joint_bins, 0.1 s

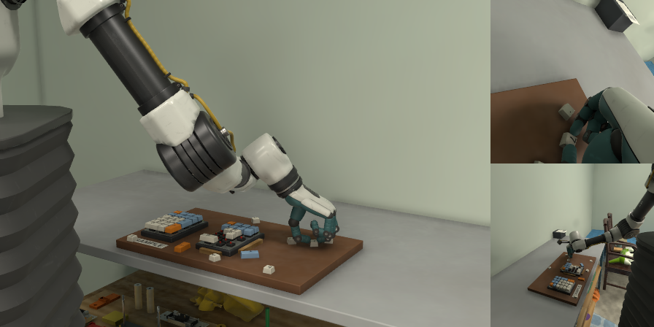R joints -7 35 80 -3 -69 89, 319 -573 21, 0 0 -100, 13 -99 0, 5, tips 18 31 107, 19 58 108, 6 43 72, -10 41 64, -21 39 58. Torso joints 447. Base. Camera -940 -506 485, 97 6 -22, 6 -100 -1

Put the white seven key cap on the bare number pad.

126 130 132 130 128 127 9 128 128 128 128 128 128 128 128 128 128 128 128 128 128 128 128 128 128 128
